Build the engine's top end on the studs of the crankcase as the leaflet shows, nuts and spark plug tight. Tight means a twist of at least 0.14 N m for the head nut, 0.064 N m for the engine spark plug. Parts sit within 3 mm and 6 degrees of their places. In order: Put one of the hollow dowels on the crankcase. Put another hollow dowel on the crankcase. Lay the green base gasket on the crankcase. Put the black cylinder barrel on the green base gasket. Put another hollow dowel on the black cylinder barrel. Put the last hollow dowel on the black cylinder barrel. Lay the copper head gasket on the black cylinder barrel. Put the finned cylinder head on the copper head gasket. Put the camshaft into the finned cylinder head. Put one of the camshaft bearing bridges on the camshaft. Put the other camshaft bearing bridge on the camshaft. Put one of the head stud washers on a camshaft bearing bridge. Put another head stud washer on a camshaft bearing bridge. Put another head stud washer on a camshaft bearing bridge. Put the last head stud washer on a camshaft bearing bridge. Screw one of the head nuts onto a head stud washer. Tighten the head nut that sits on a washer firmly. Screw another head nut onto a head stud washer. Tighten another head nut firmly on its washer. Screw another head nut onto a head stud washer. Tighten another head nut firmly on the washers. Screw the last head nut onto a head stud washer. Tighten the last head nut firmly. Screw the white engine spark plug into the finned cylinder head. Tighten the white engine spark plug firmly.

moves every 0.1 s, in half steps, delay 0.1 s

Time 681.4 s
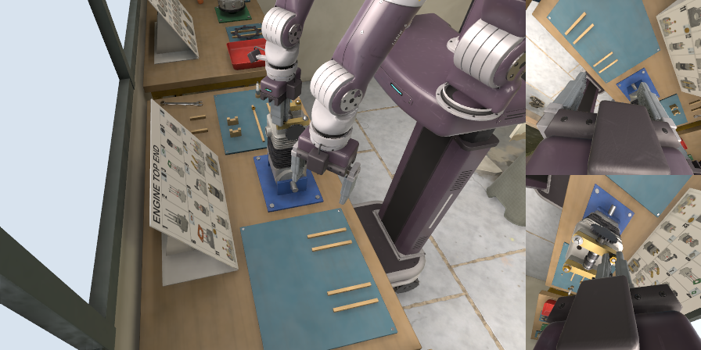C548 R509632414500600501433501426012e546526447 L527628356499600500417499556094e567516375

R501498502500606500500
R501498502500606500500
R501498502500606500500
R501498502499606502500
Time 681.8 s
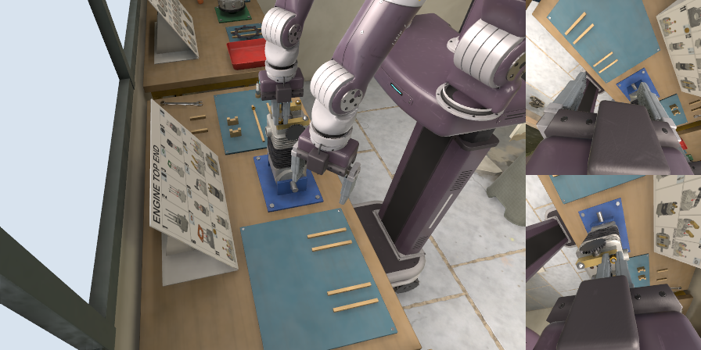C548 R509632414500600501400500497012e546526447 L527628356499600500417499556094e567516375

R501498502499606502500
R501498502498606499500
R501498502498606499500
R501498502500606500500
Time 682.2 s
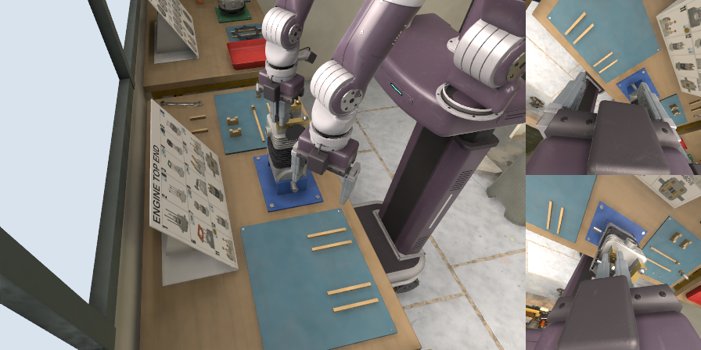C548 R509632414500600501428500569012e546526447 L527628356499600500417499556094e566516375

R501498502500608500500
R501498502500608500500
R501498502499606502500
R501498502499606502500
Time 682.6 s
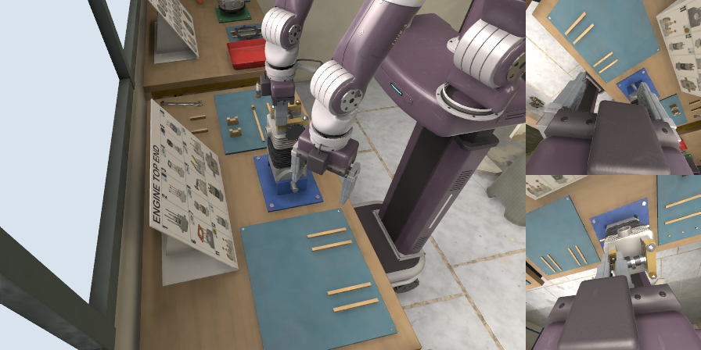C548 R509632414501600501500499600012e546526447 L527628356499600500417499556094e566516375

R501498502500606500500
R501498504498606499500
R501498504499608502500
R501498504499606502500
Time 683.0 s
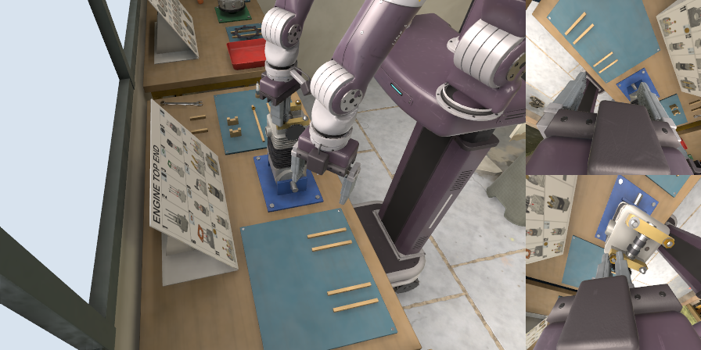C548 R509632414501600501573499569012e546526447 L527628356499600500417499556094e567516375

R501498504500606500500
R501498504500606500500
R501498504500600500510
R501498504499562502508
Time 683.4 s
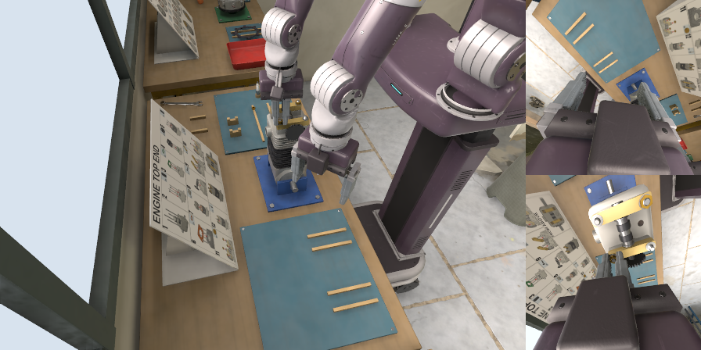C548 R509632414501600501600499496015e546526447 L527628356499600500417499556094e567516375

hold
hold
hold
R502498501
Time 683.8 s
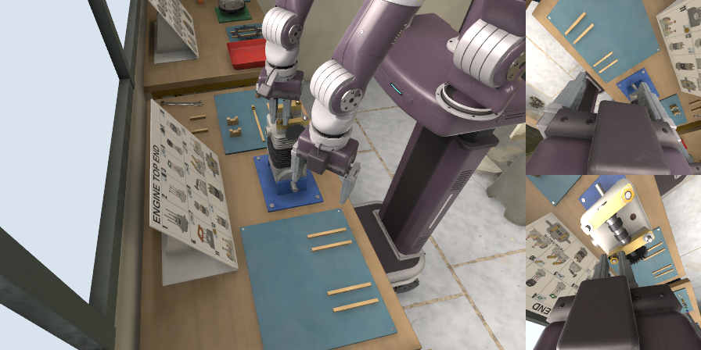C548 R509632414500600501598500478020e546526447 L527628356499600500417499556094e567516375

hold
hold
hold
R501498502500456500500
R501498502500410500500
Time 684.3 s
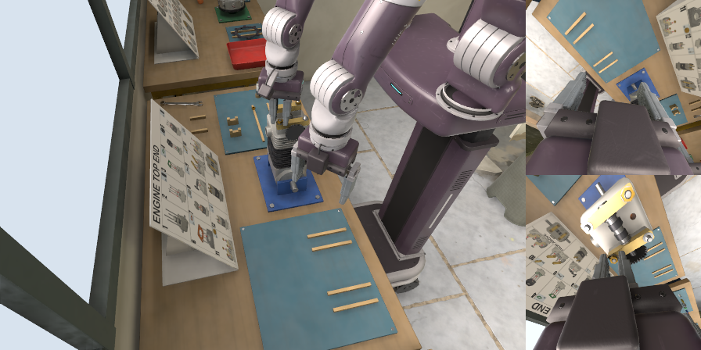C548 R509632414500600501598500482020e546526447 L527628356499600500417499556094e567516375

R501498502500394500500
R503498503500394500500
R503498503500394500500
R501500502500394500500
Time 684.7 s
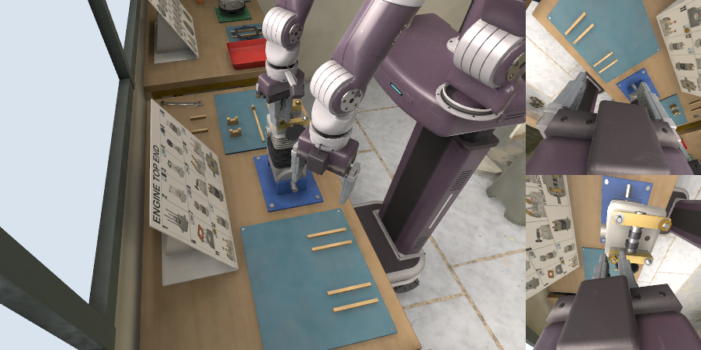C548 R509632414500600501582500557020e546526447 L527628356499600500417499556094e567516375

R501500502500392500500
R502498501500394500500
R502498501500394500500
R501498502502392501500
